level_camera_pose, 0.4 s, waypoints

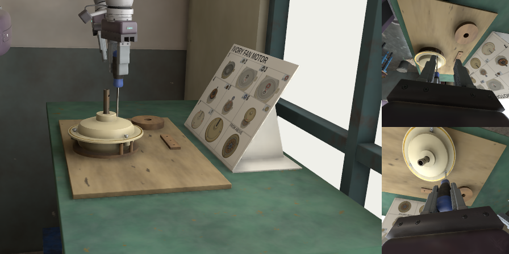R -173 217 1282, 1 100 1, -65 0 76, 27. L -209 209 1443, 20 89 -40, 95 -9 29, 42. Base. Camera 1238, 2 27 96, 100 -6 0
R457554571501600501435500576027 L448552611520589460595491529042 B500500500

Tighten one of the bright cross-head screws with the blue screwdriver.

R456555570500600501527499596000
